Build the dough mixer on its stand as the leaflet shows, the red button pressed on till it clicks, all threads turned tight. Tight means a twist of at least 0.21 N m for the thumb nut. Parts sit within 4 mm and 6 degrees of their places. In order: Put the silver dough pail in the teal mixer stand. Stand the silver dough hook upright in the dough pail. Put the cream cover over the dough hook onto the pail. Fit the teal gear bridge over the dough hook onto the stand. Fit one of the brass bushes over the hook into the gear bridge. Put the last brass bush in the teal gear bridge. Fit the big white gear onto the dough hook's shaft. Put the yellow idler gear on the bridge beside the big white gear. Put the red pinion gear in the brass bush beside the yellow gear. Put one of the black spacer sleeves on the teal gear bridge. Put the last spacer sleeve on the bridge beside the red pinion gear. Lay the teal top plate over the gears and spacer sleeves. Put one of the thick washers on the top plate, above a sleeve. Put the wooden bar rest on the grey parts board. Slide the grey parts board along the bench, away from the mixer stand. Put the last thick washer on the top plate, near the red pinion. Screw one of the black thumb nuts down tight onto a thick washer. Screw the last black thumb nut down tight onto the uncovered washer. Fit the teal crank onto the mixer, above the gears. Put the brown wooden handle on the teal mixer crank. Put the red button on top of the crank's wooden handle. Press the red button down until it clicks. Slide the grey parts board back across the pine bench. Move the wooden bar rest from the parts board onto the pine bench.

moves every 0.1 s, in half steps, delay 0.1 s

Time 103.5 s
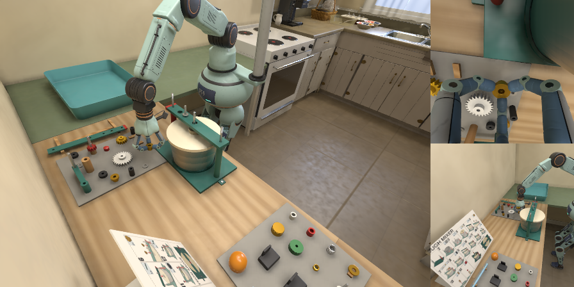C540 R442649417500600499535499406024t500478632i517510632m483509631e471531475

R534388500502504500500t500510494i485491489m514492490
R550386502500504500500m514492491
R564390502500506498500
R576396502502506498500
R584402502502506500500
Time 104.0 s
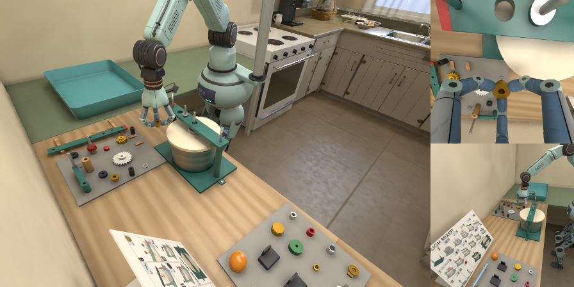C540 R455619417500600499531499405024t500478632i517509632m483509632e481512485

R590408502500506500500
R594410502500508498500
R592430504502508498500
R584460502502508498500
R562490500500506498500
